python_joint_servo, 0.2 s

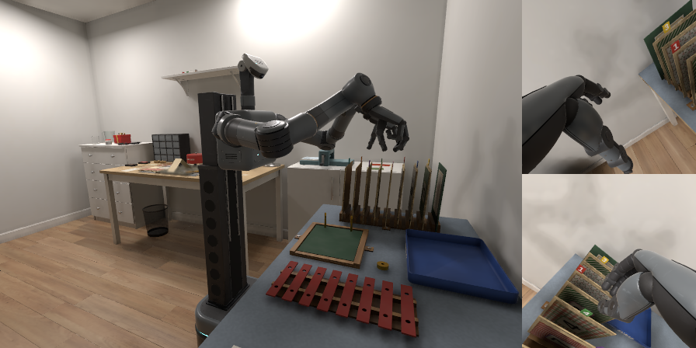R joints 69 47 -46 107 53 -94 61, 625 -81 255, 0 0 -100, 100 2 0, 16, tips 17 31 124, 25 63 125, 6 63 124, -13 40 67. L joints 52 49 -30 117 47 -99 54, 598 154 233, 0 0 -100, -100 0 0, 96, tips 17 13 122, 29 -106 123, 6 -107 125, -18 -107 121. Torso joints 577. Base. Camera 655 -1052 348, -46 87 -19, 89 46 -3
right.servo_j([1.206, 0.825, -0.798, 1.872, 0.922, -1.647, 1.069])
right.gripper.move(0.016)
right.move_thumb(0.017, 0.031, 0.124)
right.move_index(0.025, 0.063, 0.125)
right.move_middle(0.006, 0.063, 0.124)
right.move_ring(-0.013, 0.040, 0.067)
left.servo_j([0.904, 0.864, -0.531, 2.035, 0.820, -1.729, 0.942])
left.gripper.move(0.096)
left.move_thumb(0.017, 0.013, 0.122)
left.move_index(0.029, -0.106, 0.123)
left.move_middle(0.006, -0.107, 0.125)
left.move_ring(-0.018, -0.107, 0.121)
torso.move(0.577)
base.move(0.000, 0.000, 0.000)

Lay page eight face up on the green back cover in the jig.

right.servo_j([1.192, 0.829, -0.801, 1.876, 0.914, -1.637, 1.068])
